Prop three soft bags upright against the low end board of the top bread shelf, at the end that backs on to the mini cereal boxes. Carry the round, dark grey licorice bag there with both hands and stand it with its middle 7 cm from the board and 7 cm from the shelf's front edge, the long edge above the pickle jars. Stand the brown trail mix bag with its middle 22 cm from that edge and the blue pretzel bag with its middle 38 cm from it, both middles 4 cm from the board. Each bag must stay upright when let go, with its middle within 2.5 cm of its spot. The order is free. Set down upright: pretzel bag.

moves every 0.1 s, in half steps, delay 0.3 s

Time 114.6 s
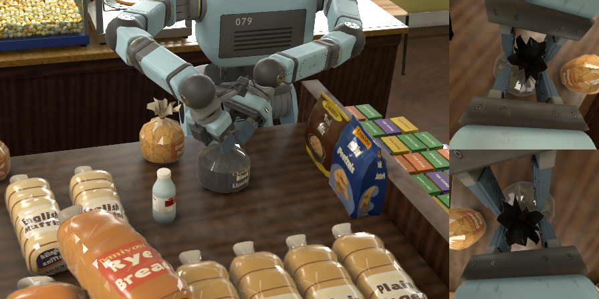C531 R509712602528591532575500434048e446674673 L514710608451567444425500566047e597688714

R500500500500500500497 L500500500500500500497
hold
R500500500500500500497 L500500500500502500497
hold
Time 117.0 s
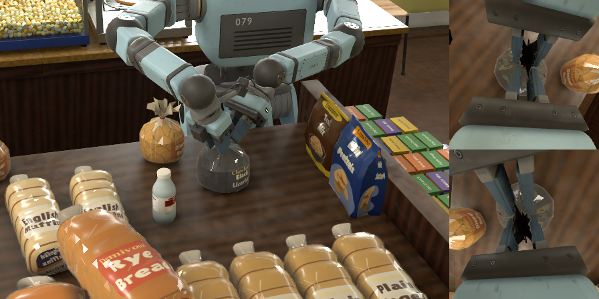C531 R509712601528590532575500434024e446674673 L514710608451567445425500566015e597688714

R500500500500500500497 L500500500500500500497
hold
R500498500500500500497 L498498500500500500497
hold
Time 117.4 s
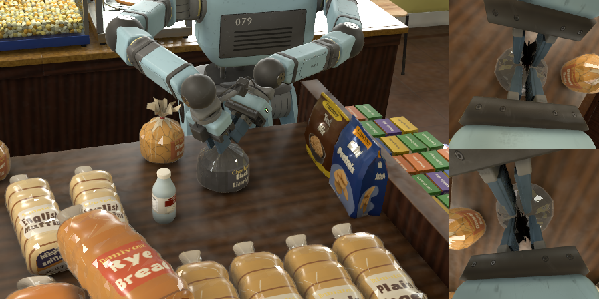C531 R509712601528591532575500434020e446674673 L514710608451567445425500566011e597688714

R502488500500500500497 L498490500
R500474502 L500476500
R501460504500500500497 L500460500
R503450504 L498448500
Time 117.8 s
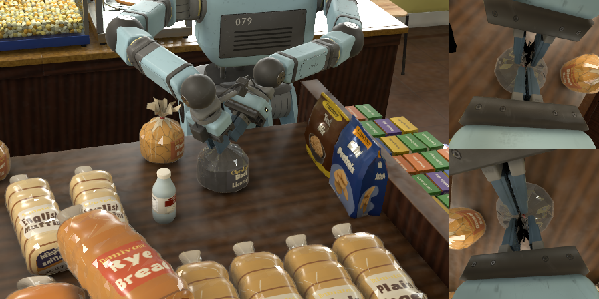C531 R509712601528591532575500434017e446674673 L514710608451567445425500566002e597688714

R503454504500500500497 L498452500
R503464504 L498464498
R502480502500500500497 L498480498
hold
